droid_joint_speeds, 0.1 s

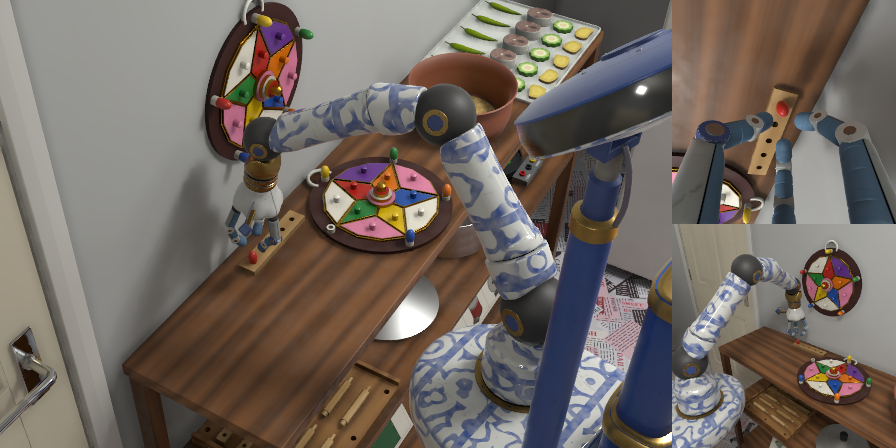R joints 12 36 32 88 -23 54 27, 598 100 918, 15 3 -99, 99 -1 15, 26, tips 0 -21 147, 18 11 146, -18 10 146. Torso joints 471. Base. Camera -392 997 2179, 48 -55 -68, -75 -66 0

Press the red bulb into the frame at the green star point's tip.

[-0.06, 0.17, -0.09, 0.05, -0.08, -0.21, 0.05, 0.81, 0.000, 0.000, 0.000, 0.000, 0.000, 0.000, 0.000, 0.000, 0.000, 0.000, 0.000, 0.000, 0.00]
